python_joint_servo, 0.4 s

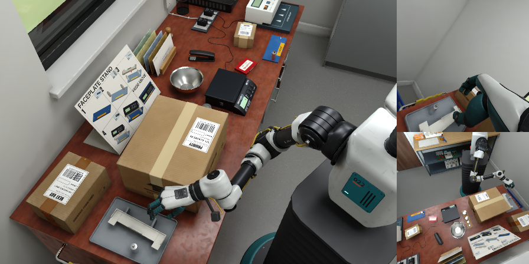R joints -14 31 121 -22 -56 59, 435 -406 223, 45 -24 -86, 74 -44 51, 47, tips 15 16 125, 24 77 125, 6 78 125, -10 40 66, -22 39 59. Torso joints 384. Base. Camera 659 40 1284, -40 -46 -79, -75 66 -1
arm.servo_j([-0.249, 0.541, 2.114, -0.388, -0.979, 1.023])
arm.gripper.move(0.047)
arm.move_thumb(0.015, 0.016, 0.125)
arm.move_index(0.024, 0.077, 0.125)
arm.move_middle(0.006, 0.078, 0.125)
arm.move_ring(-0.010, 0.040, 0.066)
arm.move_little(-0.022, 0.039, 0.059)
torso.move(0.384)
base.move(0.000, 0.000, 0.000)

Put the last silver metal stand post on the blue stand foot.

arm.servo_j([0.139, 0.406, 1.686, -0.160, -1.152, 0.800])
arm.move_thumb(0.015, 0.015, 0.125)
arm.move_ring(-0.010, 0.040, 0.065)
arm.move_little(-0.021, 0.040, 0.059)
